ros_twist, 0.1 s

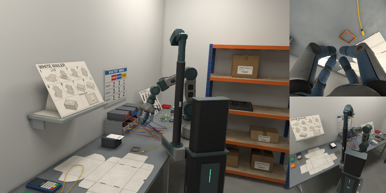R 264 304 180, -6 34 -94, -82 51 24, 18, tips 0 -18 158, 18 0 158, 0 18 158, -18 0 157. Base. Camera -1409 732 731, 95 -25 -20, -25 -97 3

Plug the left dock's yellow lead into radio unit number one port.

twist: {linear: {x: -0.265, y: 0.032, z: -0.069}, angular: {x: -0.02, y: 0.00, z: 0.75}}
gripper: {position: 0.018}
thumb: {thumb_x: 0.000, thumb_y: 0.000, thumb_z: 0.000}
index: {index_x: 0.000, index_y: 0.000, index_z: 0.000}
middle: {middle_x: 0.000, middle_y: 0.000, middle_z: 0.000}
ring: {ring_x: 0.000, ring_y: 0.000, ring_z: 0.000}
cmd_vel: {linear: {x: 0.000, y: 0.000}, angular: {z: 0.00}}
